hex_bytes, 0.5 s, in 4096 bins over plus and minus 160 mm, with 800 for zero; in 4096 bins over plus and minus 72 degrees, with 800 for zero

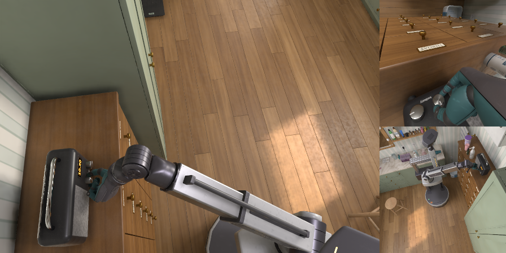R -298 809 187, -88 36 31, 1 66 -75, 4, tips 15 30 121, 16 65 123, 7 33 78, -8 29 70, -16 30 60. Camera 2205, 1 91 42, 100 -1 0

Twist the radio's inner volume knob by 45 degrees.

8087EB7FD706827978FFF8118088038008008008017FC7C18027F47D77FD80D7EC
